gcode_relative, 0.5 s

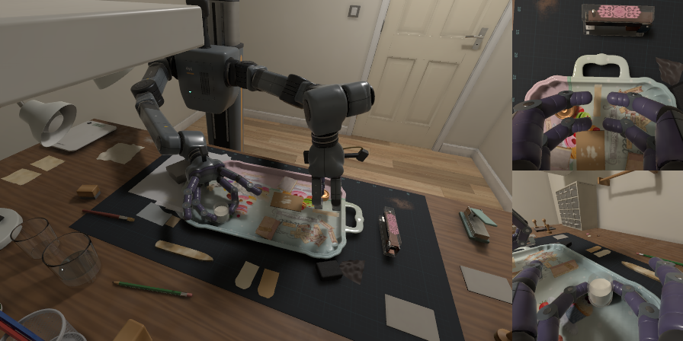R 786 460 44, 64 74 -23, 76 -65 0, 151, tips 22 -99 172, 22 94 173, -22 30 178, -22 -23 174. L 661 716 53, -2 24 -97, 100 7 0, 20, tips 22 22 157, 22 -17 156, -22 -17 156, -22 18 156. Camera 1192 692 506, -76 -27 -59, -35 94 3

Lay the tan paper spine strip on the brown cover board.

T2 G91 G1 X0.0 Y0.3 Z-7.3 A0.0 B0.0 C0.0 S13.7
T2 M100 (thumb) 0.0 -2.8 -1.0
T2 M100 (index) 0.0 0.8 0.5
T2 M100 (middle) 0.0 0.8 -0.5
T2 M100 (ring) 0.0 -0.6 -1.1
